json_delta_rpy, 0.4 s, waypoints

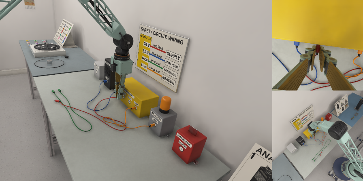R 768 -398 69, 0 0 -100, -51 -86 0, 12. Base. Camera -106 -872 626, 82 34 -46, 43 -90 11

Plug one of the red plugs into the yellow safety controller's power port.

{"arm": {"position": {"x": 7.9, "y": -4.5, "z": -0.3}, "rotation": {"roll": -0.1, "pitch": -0.1, "yaw": 0.0}, "grip": 0.00}, "base": {"forward": -0.1, "left": -0.2, "turn_left": 0.0}}
